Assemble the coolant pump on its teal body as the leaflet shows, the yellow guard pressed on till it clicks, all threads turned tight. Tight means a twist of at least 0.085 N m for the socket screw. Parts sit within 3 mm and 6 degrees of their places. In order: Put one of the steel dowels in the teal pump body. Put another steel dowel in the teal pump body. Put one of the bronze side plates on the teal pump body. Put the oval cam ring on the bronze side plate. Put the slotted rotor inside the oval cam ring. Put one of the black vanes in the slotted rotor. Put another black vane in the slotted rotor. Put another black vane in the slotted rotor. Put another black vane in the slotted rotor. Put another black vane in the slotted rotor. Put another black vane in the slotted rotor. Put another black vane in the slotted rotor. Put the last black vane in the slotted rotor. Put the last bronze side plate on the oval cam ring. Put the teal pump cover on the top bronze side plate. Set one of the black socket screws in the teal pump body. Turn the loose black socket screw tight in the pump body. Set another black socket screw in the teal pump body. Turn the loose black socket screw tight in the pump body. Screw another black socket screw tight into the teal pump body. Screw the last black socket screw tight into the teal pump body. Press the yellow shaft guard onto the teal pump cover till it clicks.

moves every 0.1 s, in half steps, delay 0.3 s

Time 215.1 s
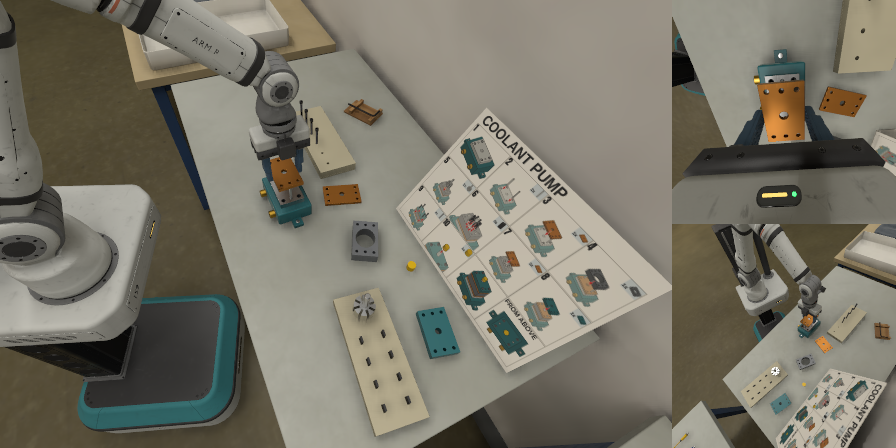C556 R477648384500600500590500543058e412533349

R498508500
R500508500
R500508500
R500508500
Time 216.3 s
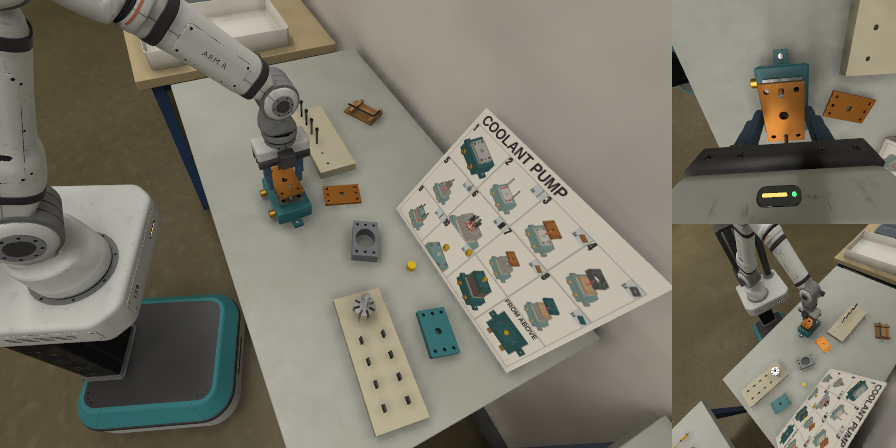C556 R477655384500600500590500543058e415535351

R500508500
R500510500
R500508500
R498504500
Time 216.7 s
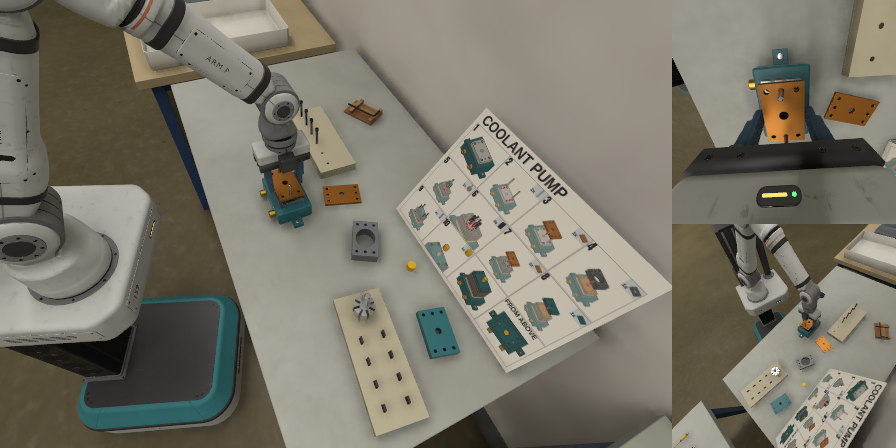C556 R477657384500600500590500543058e417536352

hold
R498500500
hold
hold
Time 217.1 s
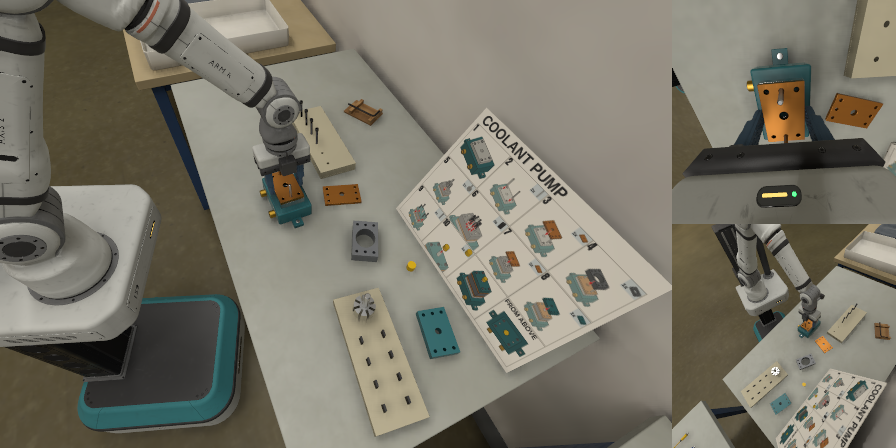C556 R477659384500600500590500543058e418536352

R500498500500500500500
hold
hold
hold
R500500500500500500510
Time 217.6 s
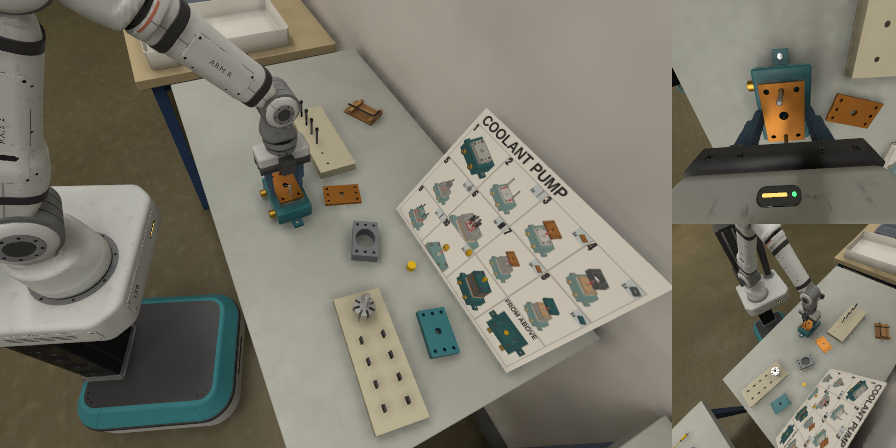C556 R477660384500600499590500543058e418536352

hold
hold
hold
hold
hold
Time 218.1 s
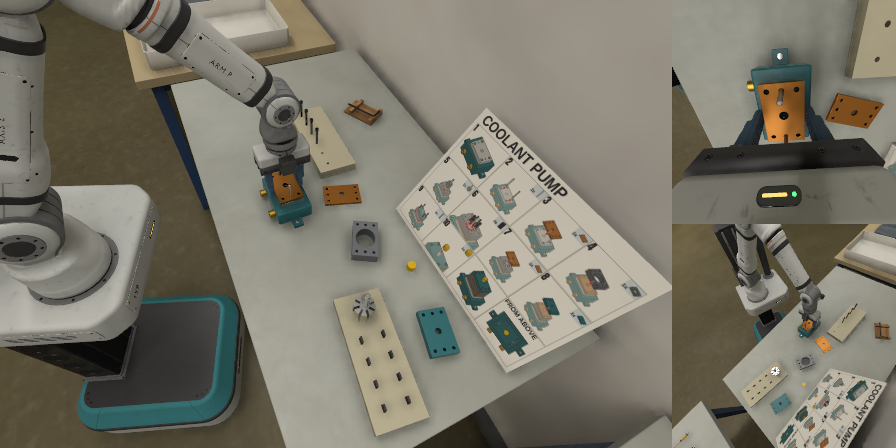C556 R477660384500600499590500543061e418536352

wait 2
R500484498502500500500
R504468496502498500511
R520462486500488500500
R542466474500476500530
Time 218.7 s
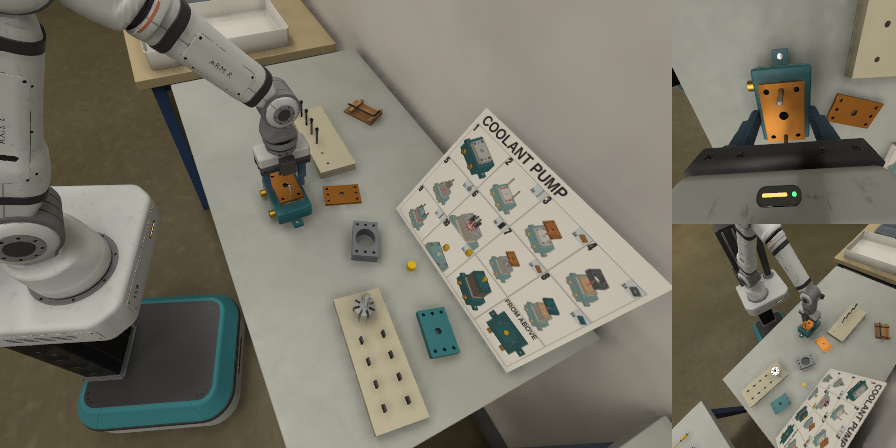C556 R477659384500600500590500543068e418536352

R572480458500458500500
R592492443498442500525
R604504437498432500500
R606512435498426500500
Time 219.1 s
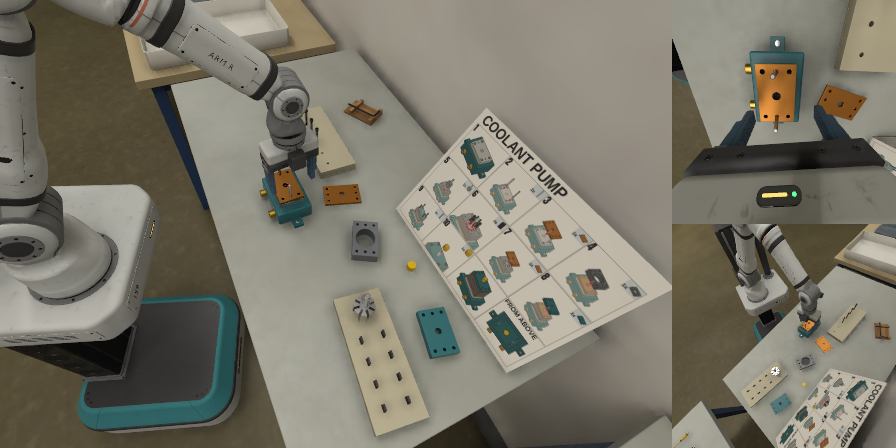C556 R484652380500600501584499554089e416535349

R606520435498424498500
R602528437500428498500
R586536446500442500500
R566542460498458498500
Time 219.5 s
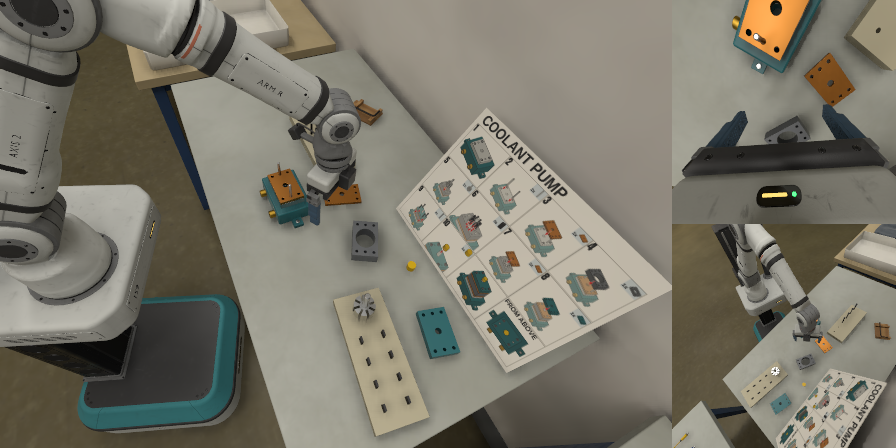C556 R506653366500600500545500589109e430542346

R536538478498474498500
R514530492500488498500
R502516498
R500506500
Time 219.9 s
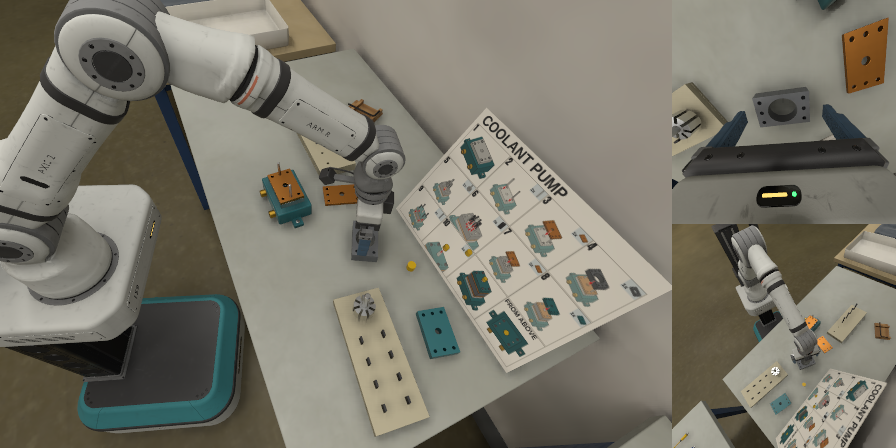C556 R523661355500600500508500600109e444553342

hold
hold
hold
hold
hold
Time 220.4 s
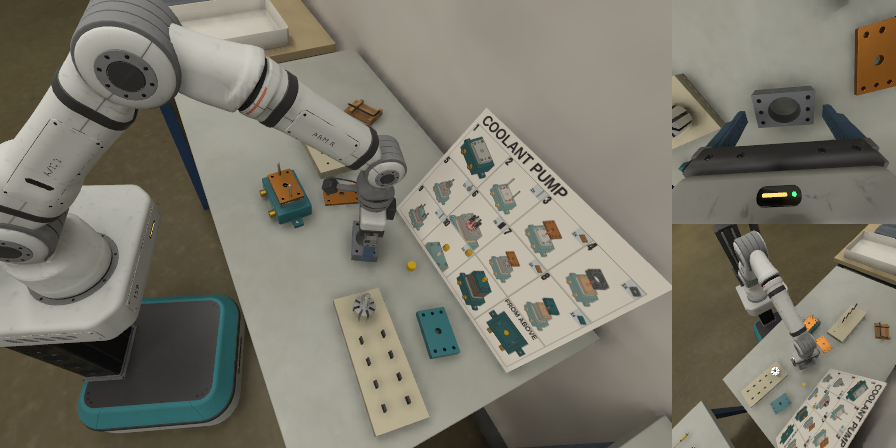C556 R524664355500600500505500600109e447555341

R500514500
R500526500
R500532500
R500526500
R498516500
R500504500
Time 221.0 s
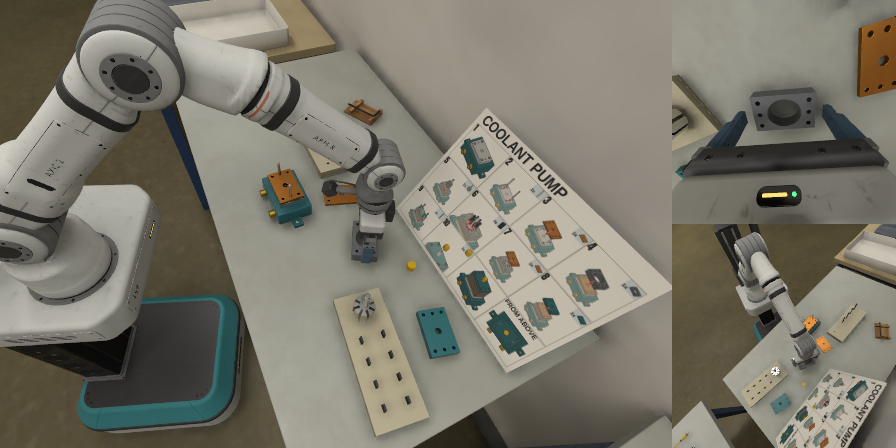C556 R524667355500600500505500600109e448556342

hold
R500498500500500500460
R500500500500500500460
R500500500500500500460
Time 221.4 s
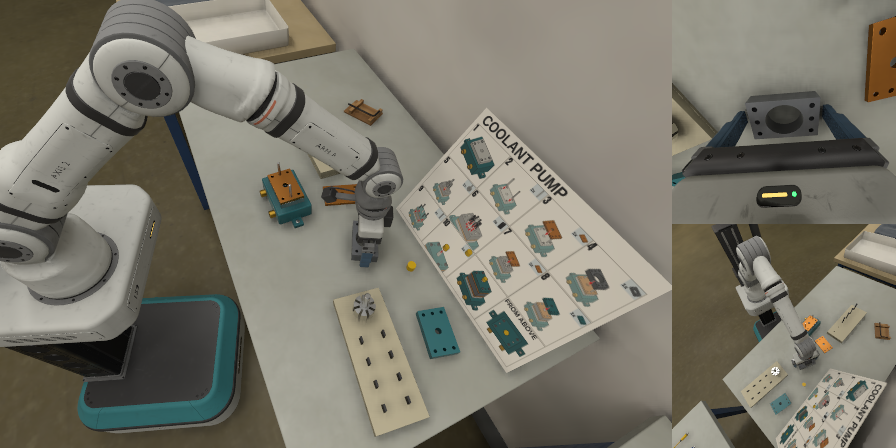C556 R524671355500600500505500600109e449558342

R500500500500500500460
R500498500500500500460
R500498500500500500490
R500498500500500500490
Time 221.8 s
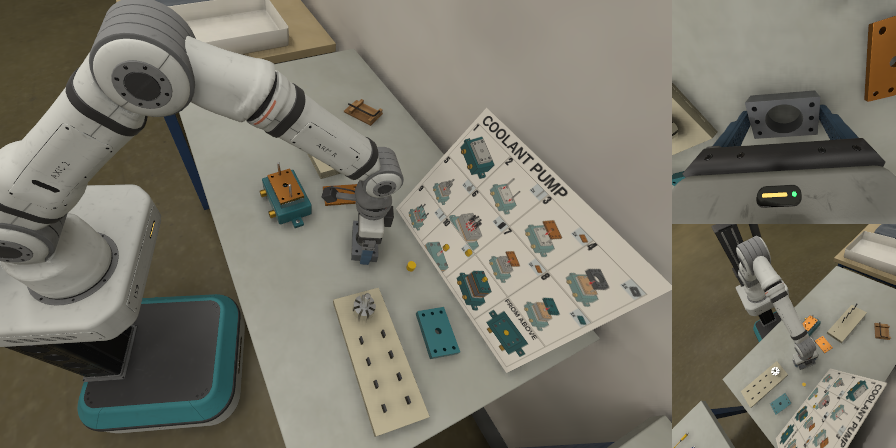C556 R524671355500600500505500600093e450558342

R500498500500500500490
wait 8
R496482502500498500500
R492466504
R478448512500494500500
R460436524500488500500
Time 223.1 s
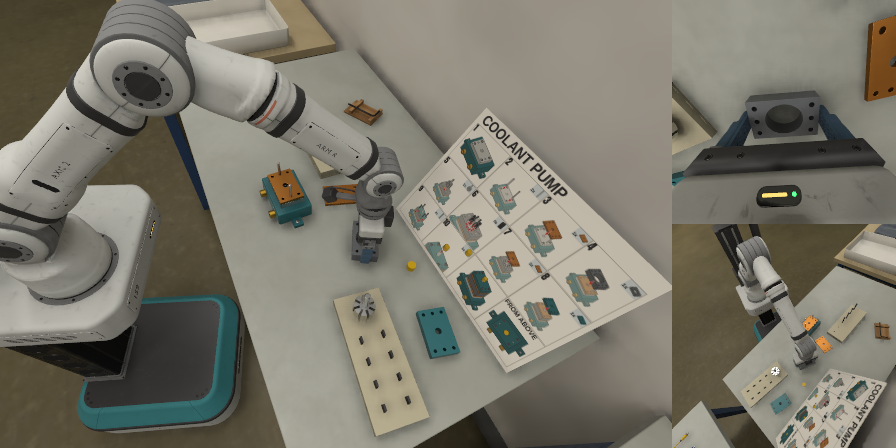C556 R524671355500600500505500600092e450558342

R440430538500480498500
R424430548500476500500
R416436552500474500500
R412442554500472500500
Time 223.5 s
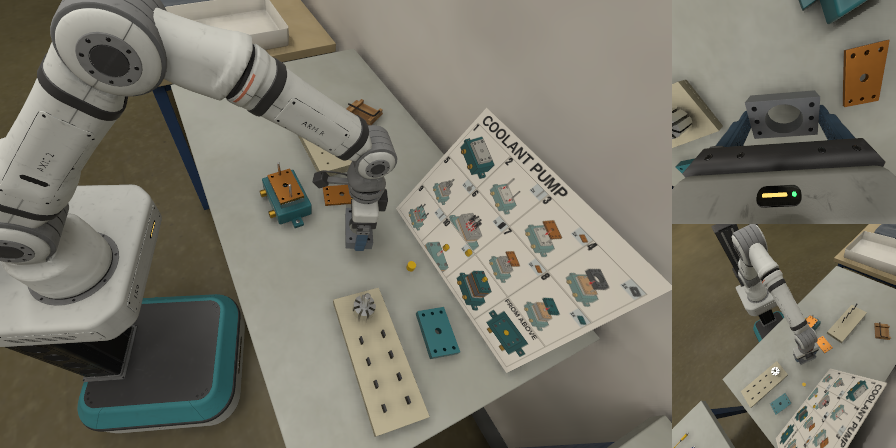C556 R518660359500600500498500600092e443552343

R408444555500470500500
R408448555500472502500
R414458552500476502500
R424470546500480500500
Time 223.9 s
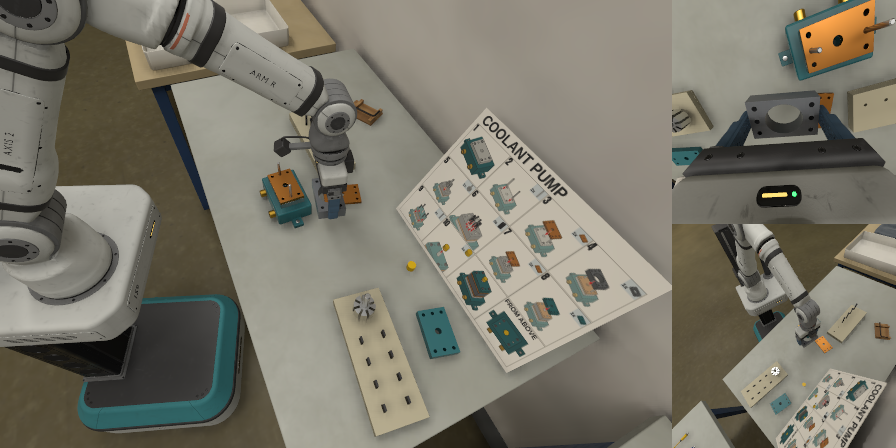C556 R500648370501600500477500597092e427540345

R440486538500484500500
R456500528500490500500
R476512516500494502500
R488516506
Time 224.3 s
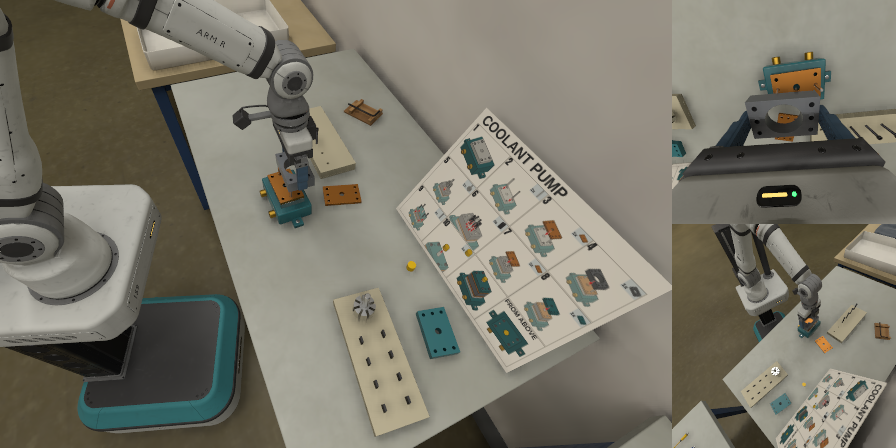C556 R482640381501600500461501592092e411532347

hold
R498500500
hold
hold
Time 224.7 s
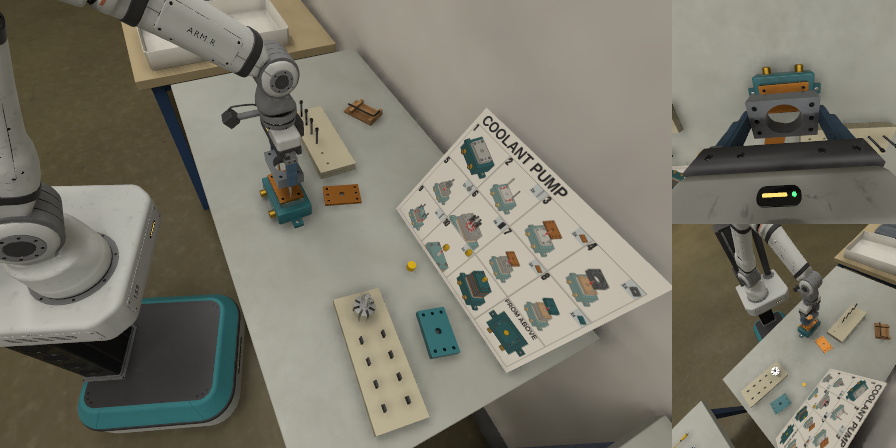C556 R477644384500600500457500590092e409532348

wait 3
R500496500
R498500500500498500500
R498502500500496500500
R498502500
R498502500
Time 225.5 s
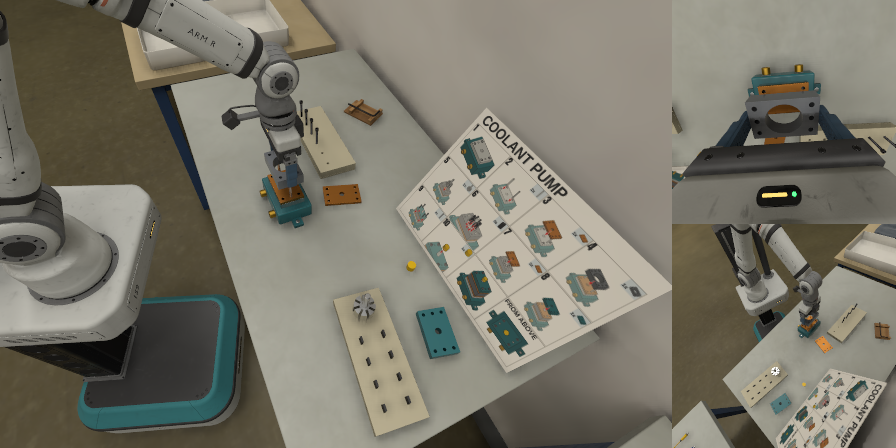C556 R477644384500600500457500590092e410532348

R498502500
R500502500
R500504500
R500506500
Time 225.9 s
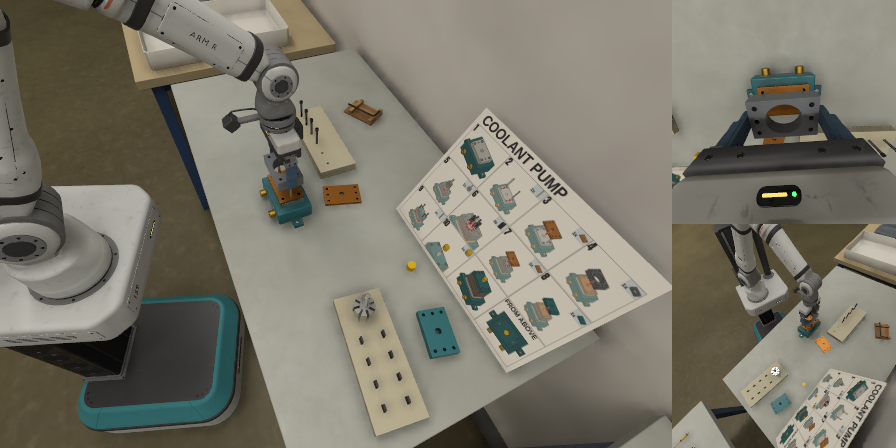C556 R477646384500600500456500590092e410532348

R500506500
R500506500
R498506498500502498500
R498506498
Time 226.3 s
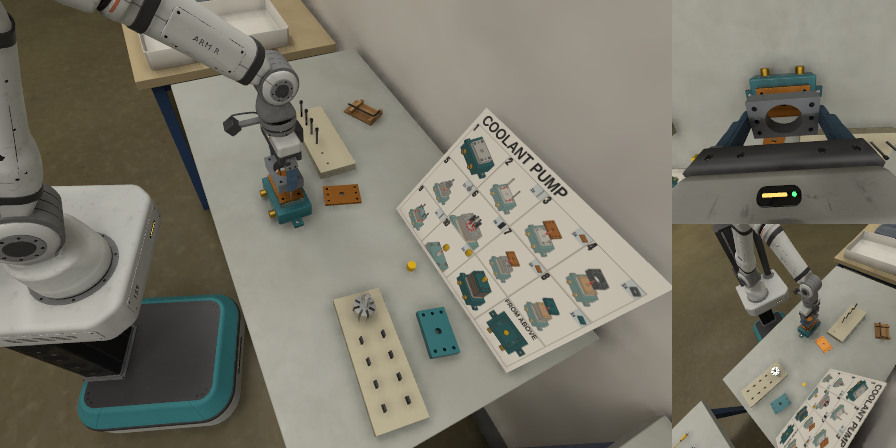C556 R477648384500600500456500590092e411533349

R498506500
R500506500
R500506500
R500506500
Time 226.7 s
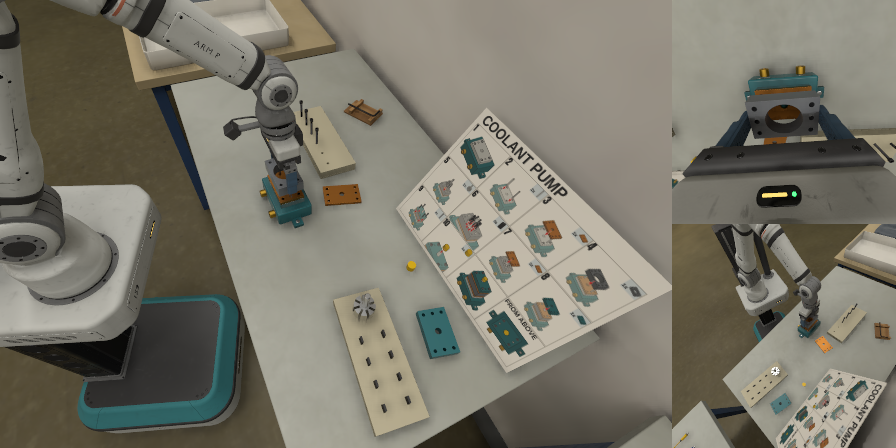C556 R477650384501600500457501590092e412533349

R498506500
R498506500500502500500
R500506500
R500506500
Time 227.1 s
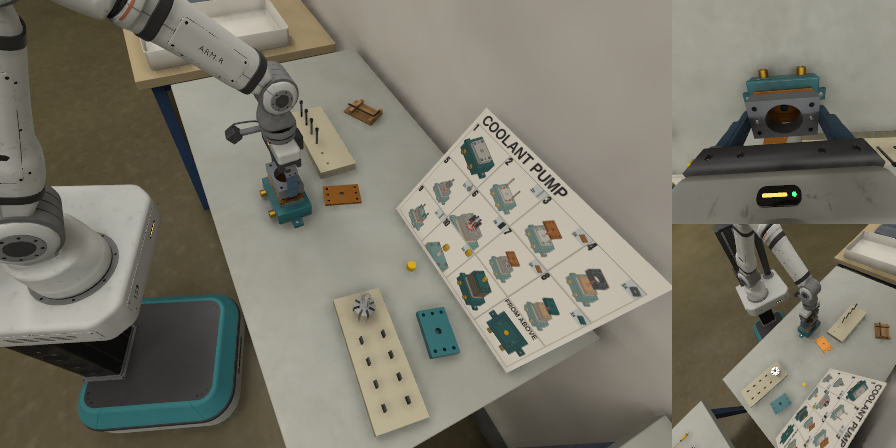C556 R477653384501600500457501590092e413534350

R500504500
R498502500
hold
hold
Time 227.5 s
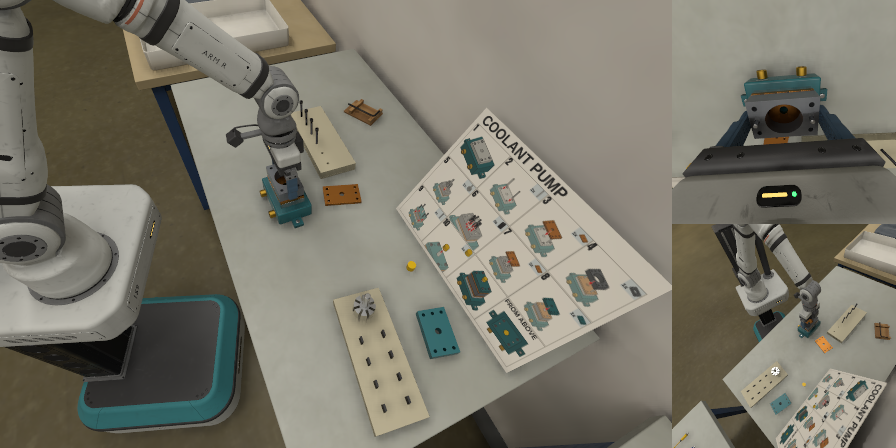C556 R477655384501600500457501590092e415535351

R500500498500500500510
hold
hold
R500500500
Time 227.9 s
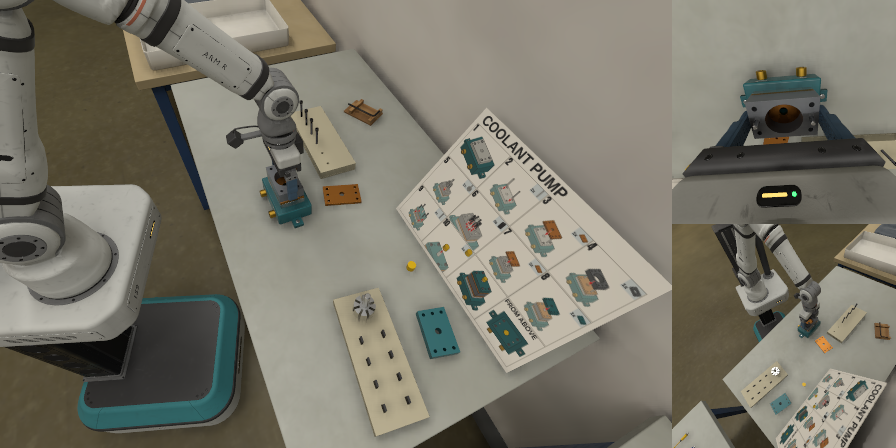C556 R477655384500600500457500590092e415535351

hold
hold
hold
R500484500
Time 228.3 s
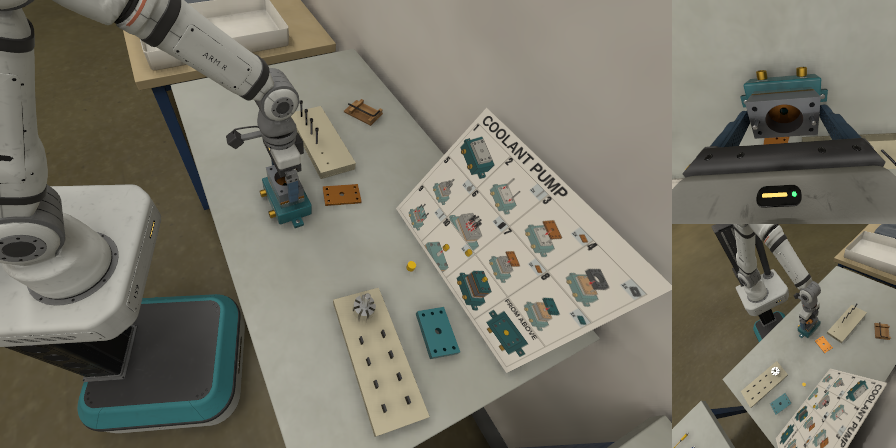C556 R477655384500600500457500590102e415535351

R500466498500500500493
R504452492
R510446482500500500478
R526450458
R540456434500500500471
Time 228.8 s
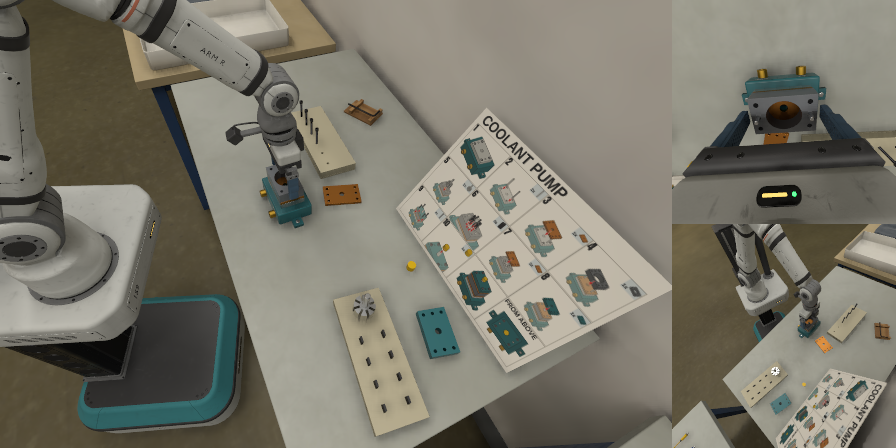C556 R477652384500600500457500590100e413534350

R554468412
R563478402500500500467
R565486396
R565492394498500500480
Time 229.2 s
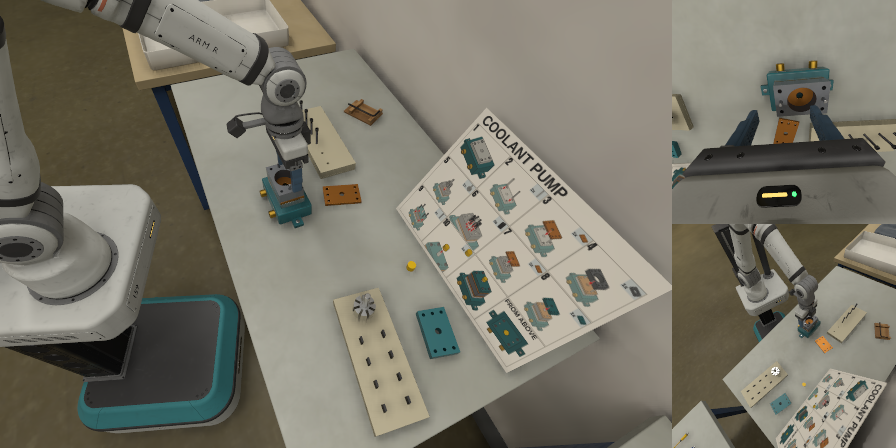C556 R482641375501600500457500590069e410532345

R565492394
R565494394
R567496394
R565500394498500500500
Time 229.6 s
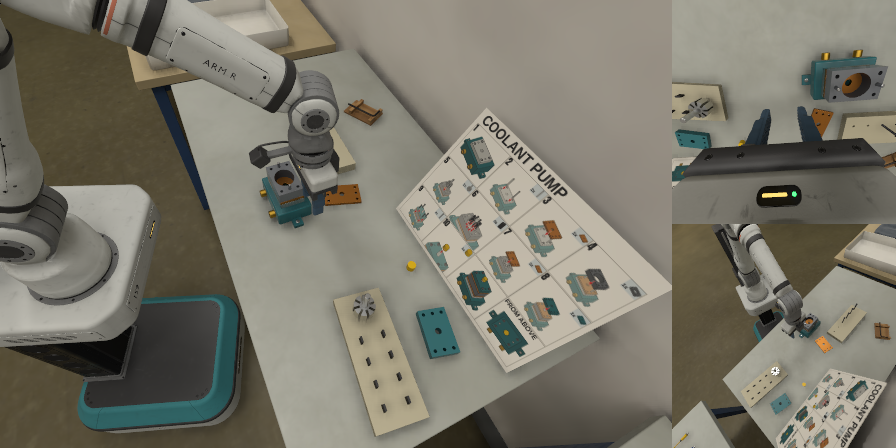C556 R496637353500600501457499590033e416533338

R563508398
R559518406
R546530428
R532538452
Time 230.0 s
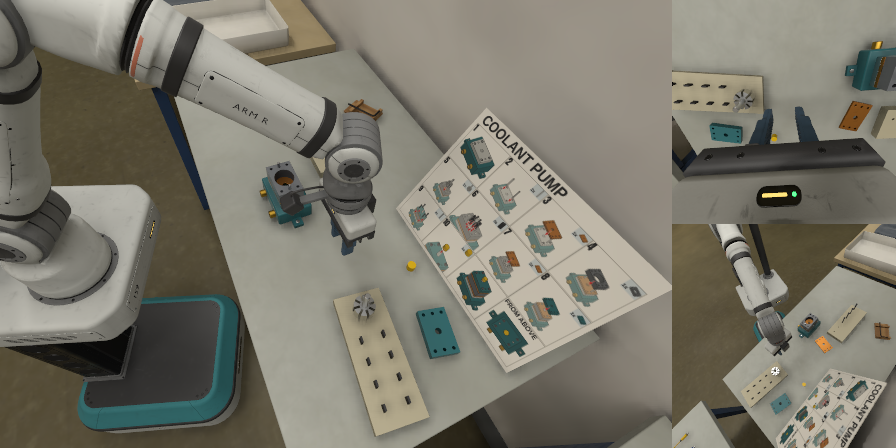C556 R510636330500600501457499590031e426538330

R516536476
R504528490
R500514498
hold
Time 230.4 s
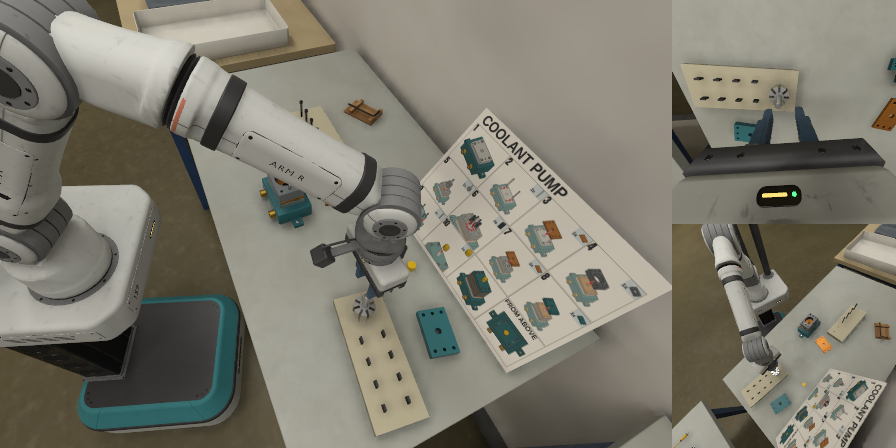C556 R521642314500600500457499590031e436545323

hold
hold
hold
hold
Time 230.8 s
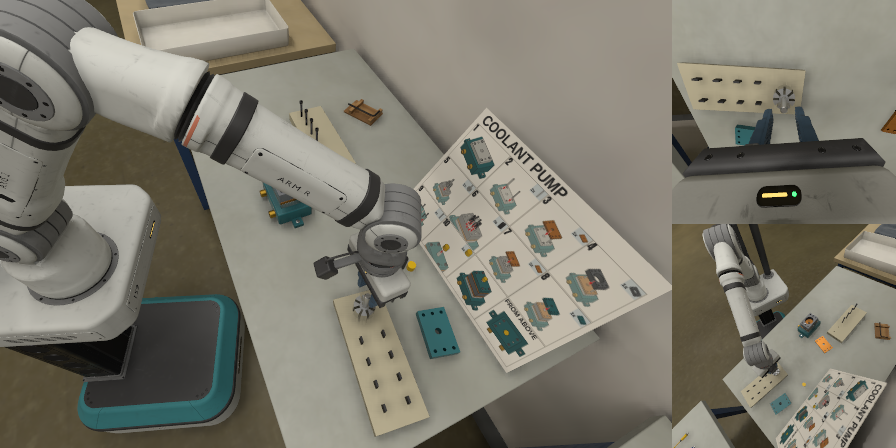C556 R521646313500600500457500590031e438547322

hold
R500510500
R500522500
R500530500
R500530500
R500528500
R500522500
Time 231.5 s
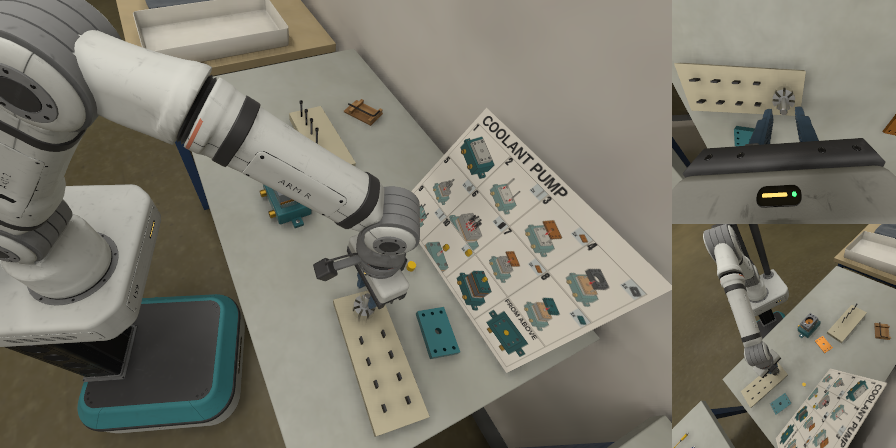C556 R521649313500600500457500590031e439548322

R500512500
hold
hold
R498500500500500500468
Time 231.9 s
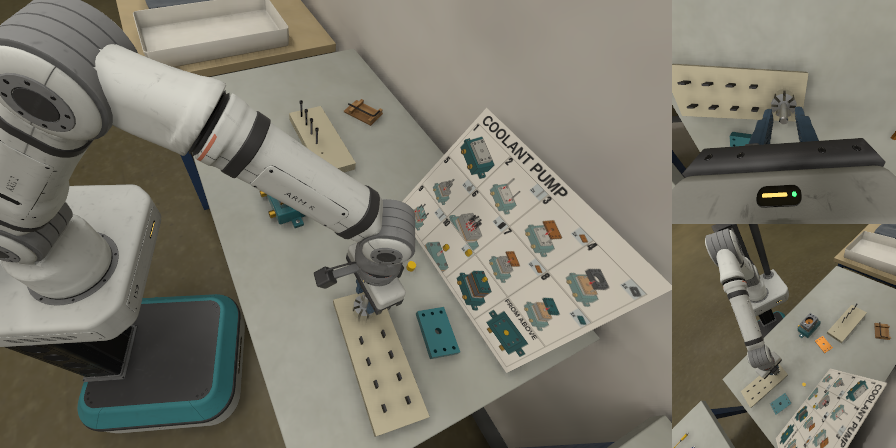C556 R521655313500600500457500590031e441549322

hold
R500498498
hold
R500500500
hold
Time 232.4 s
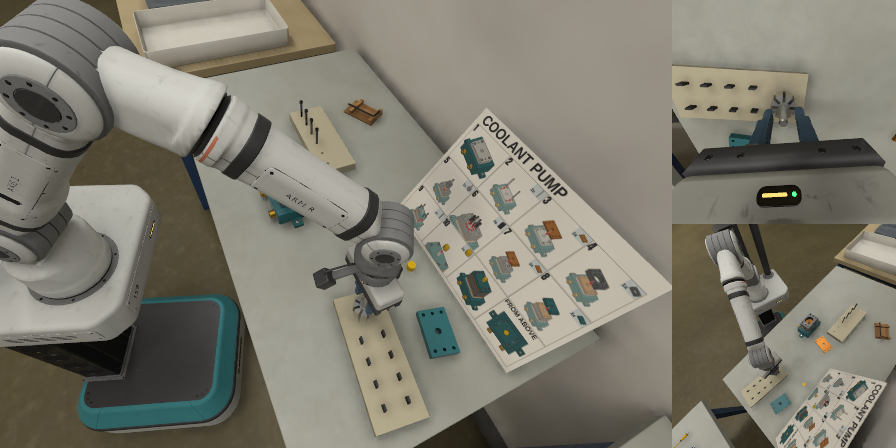C556 R521655313500600500457500590027e441550322

hold
hold
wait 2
R500484500
R498466502
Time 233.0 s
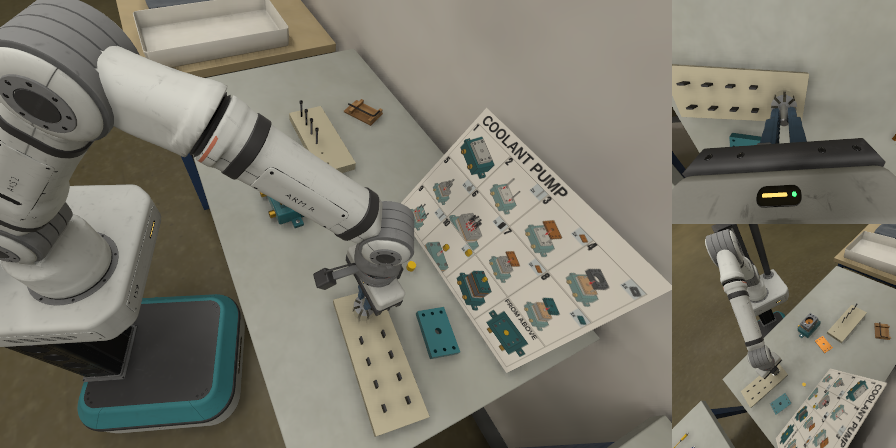C556 R521655313500600500457500590011e441550322

R492446512
R484438526
R468436552500496500500
R452438578
R441444596500496500500
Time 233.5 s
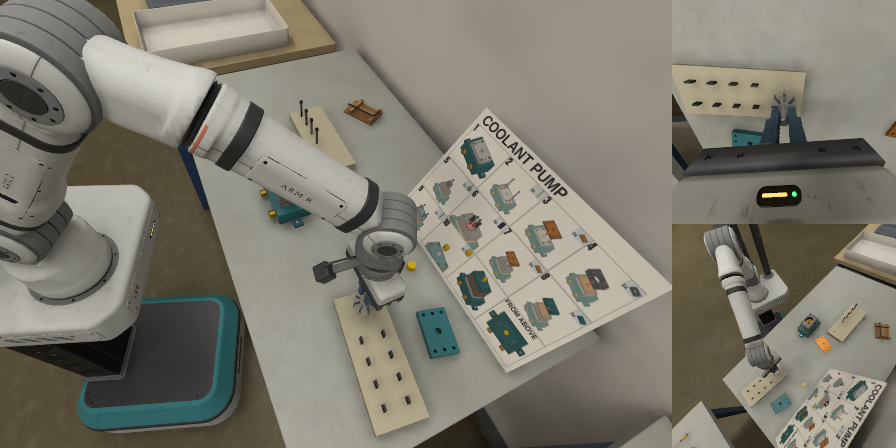C556 R521649314500600500457500590011e438547323

R435454602500494500500
R433462606500494500500
R433466608502494500500
R433466608502492502500
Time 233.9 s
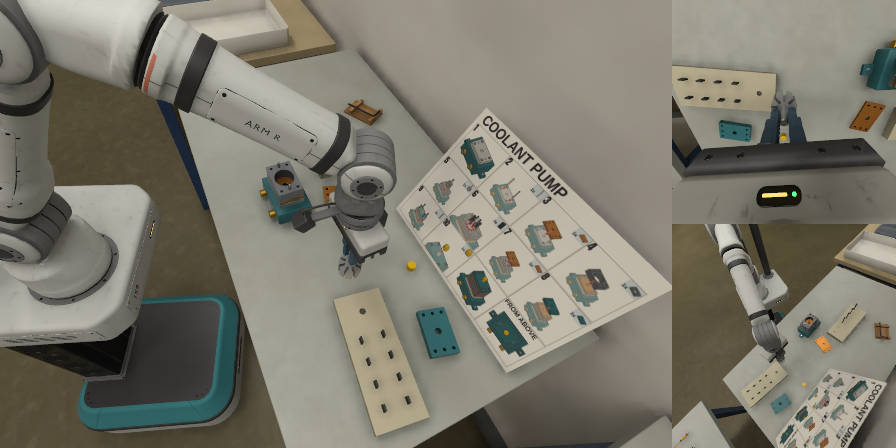C556 R511636329500600500455500589011e426538330

R433466608500492502500
R431472610500494500500
R433482608502494500500
R439502596
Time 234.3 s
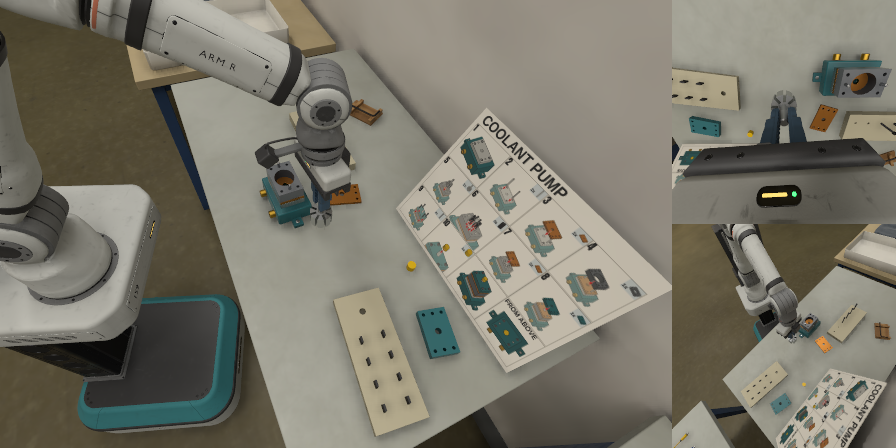C556 R497628352500600500450500587011e413532337

R450522582502496502500
R464542560
R478556536500498500500
R490548516500498500500
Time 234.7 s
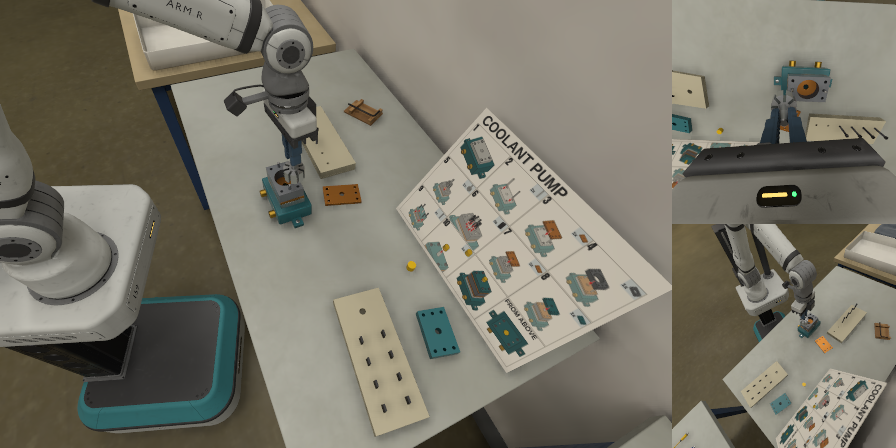C556 R482625375500600500447501585011e404529342

R496532506
R498514500
hold
R500498500
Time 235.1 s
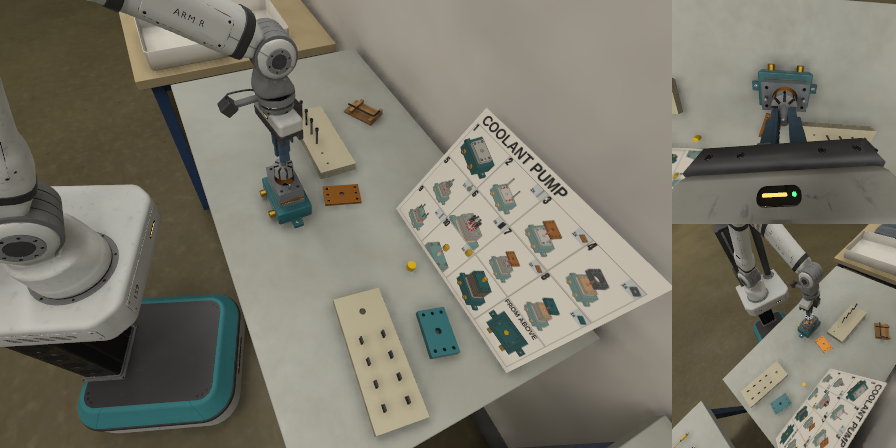C556 R477636384500600500445500584011e406530346

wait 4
R500500500
R500502500
R500504500
R500506500
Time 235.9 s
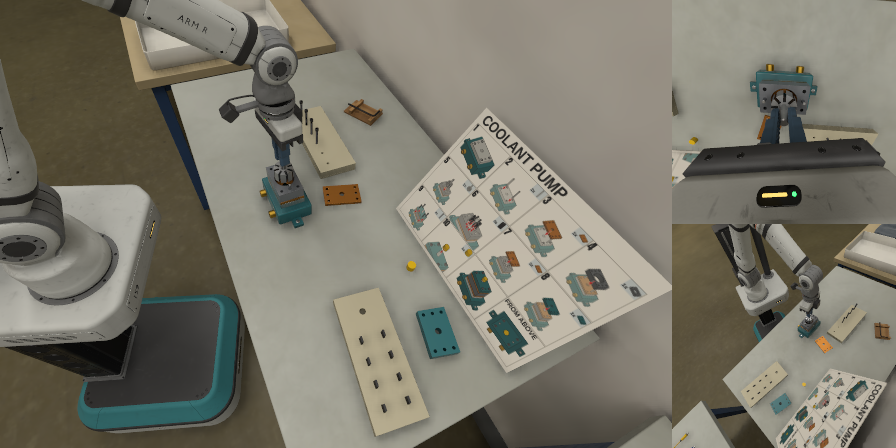C556 R477638384500600500445500584011e406531347

R498506500
R498504500
R500504500
R500504500
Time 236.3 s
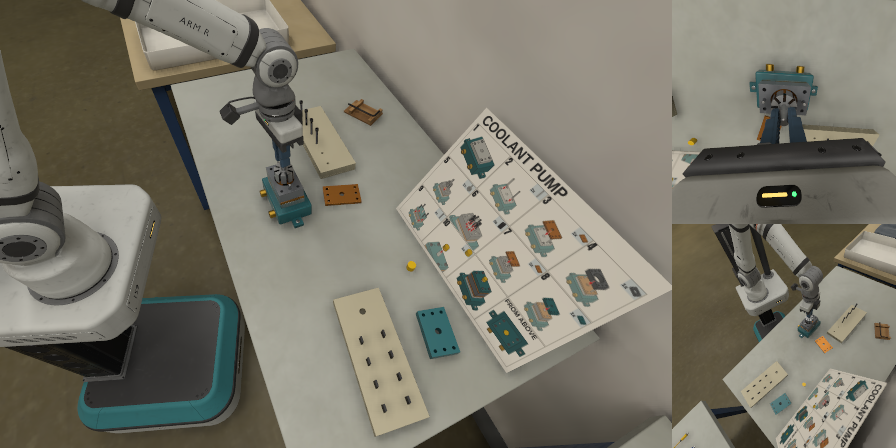C556 R477639384500600500445500584011e407531347

R500504500
R500504500
R500506500
R498508498
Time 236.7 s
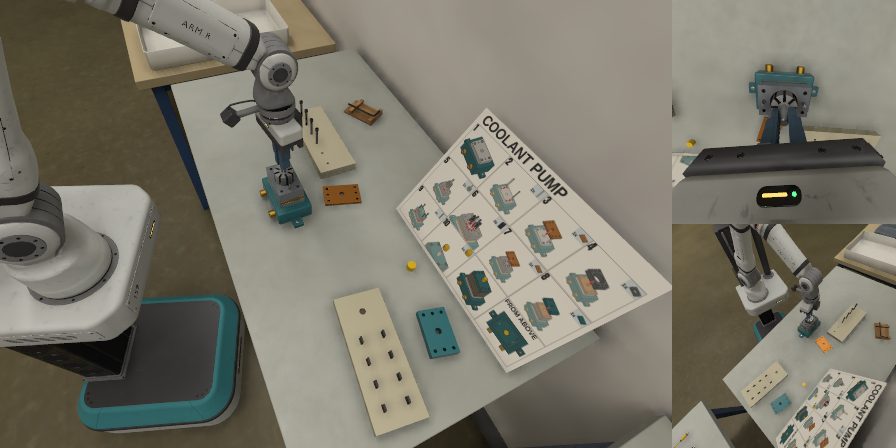C556 R477640384500600500445500584011e408531347

R498510500
R500510500
R500508500
R498510500
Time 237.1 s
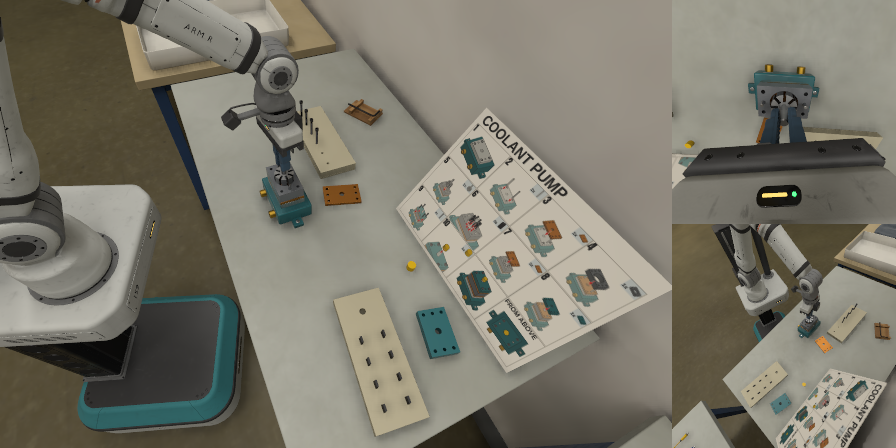C556 R477642384500600500445500584011e408532348

R498508498
R498506500
R498504500
hold
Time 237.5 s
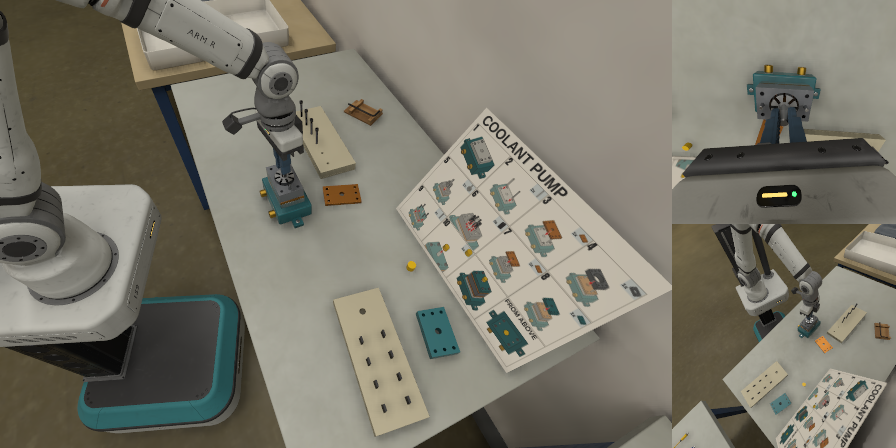C556 R477645384500600500445500584011e410532348

hold
R498500500500500502511
hold
hold
R498500500500500500500
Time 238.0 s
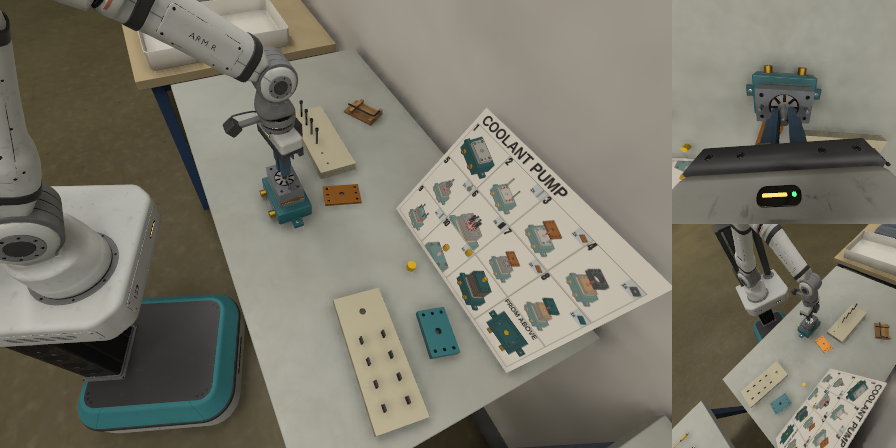C556 R477646384501600500445500584011e410532348

hold
hold
hold
hold
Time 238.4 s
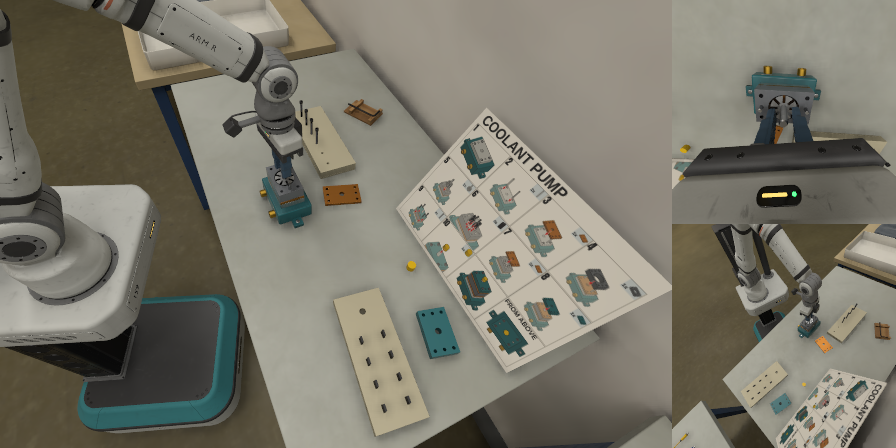C556 R477646384500600500445500584022e410532349

R500484500
R500468498
R500452496500498500500
R504444492500496500500
R514448476500492500500
R526456454500488500497
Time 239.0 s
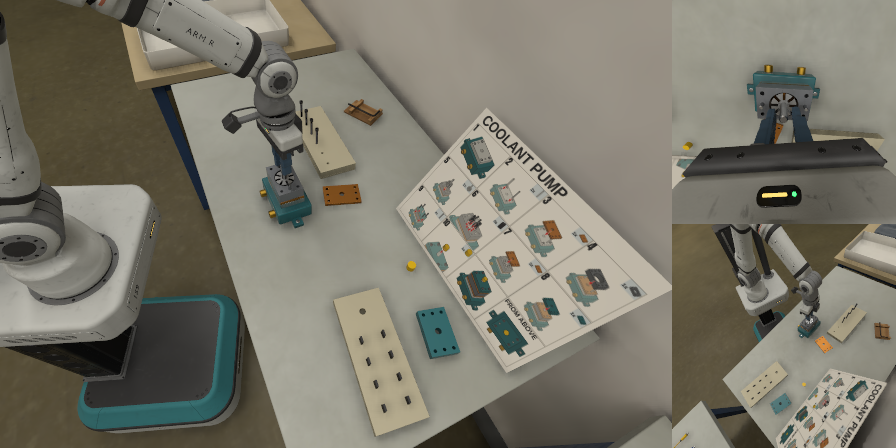C556 R477642384500600500445500584022e409532348

R540474428500480500500
R553490408498476500500
R559506398498472500500
R561516394498468500500
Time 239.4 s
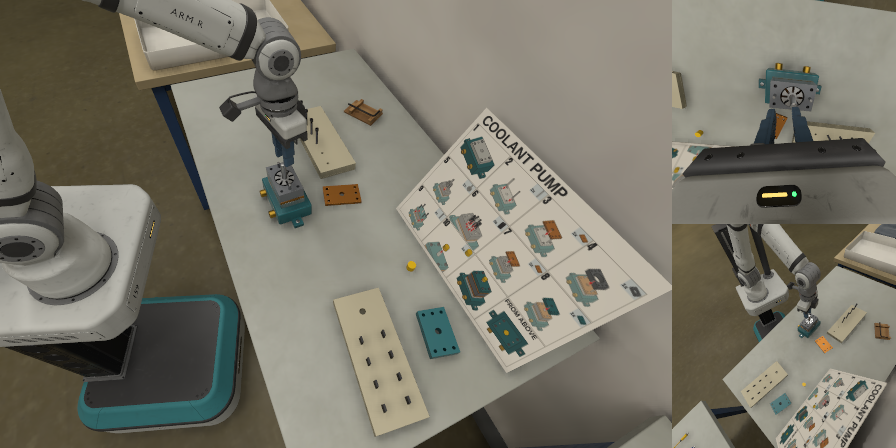C556 R480631378500600500440500580020e405530344

R561522392498464500500
R561522392498462500497
R561524394498462498500
R561524394498462498500
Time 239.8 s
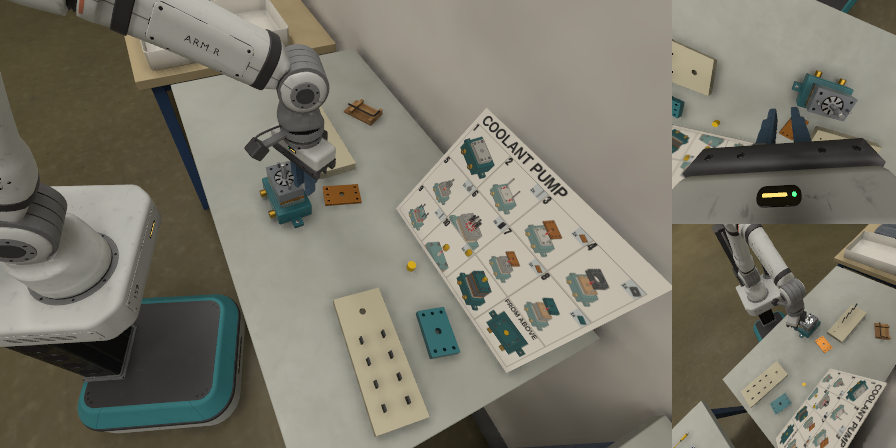C556 R492632357500600500425500566019e411531338

R561524392498462498500
R561524392498460500500
R561524394498460500500
R561524394498460498500
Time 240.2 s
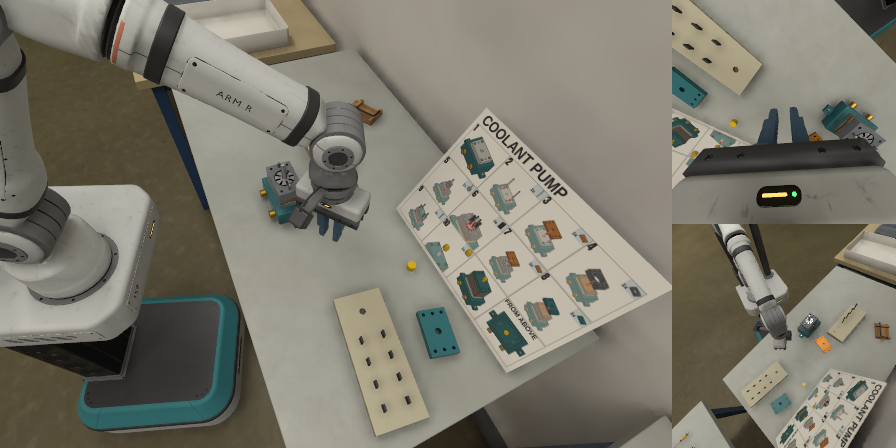C556 R505637334500600500409500542016e422536331

R561524394500462498500
R561524394500464500500
R563528394498466500500
R561534396498468498500
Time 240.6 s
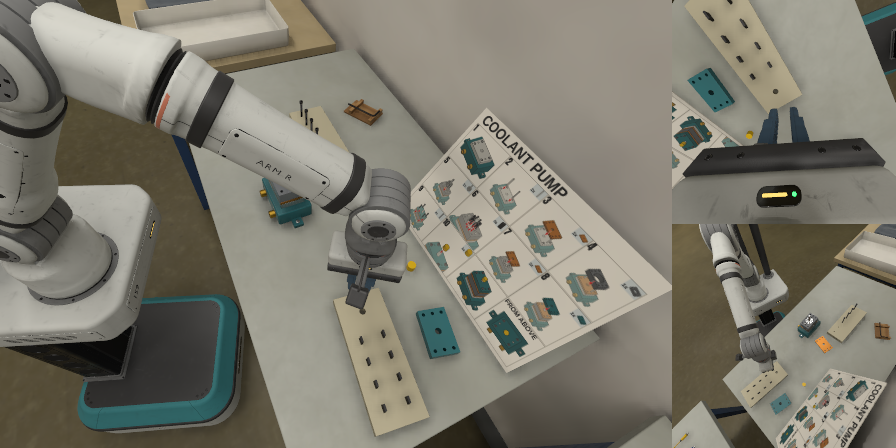C556 R518642311500600500401500513016e434544322

R555544404498470498500
R548552414498474498500
R534558438498480498500
R522556464500486498500
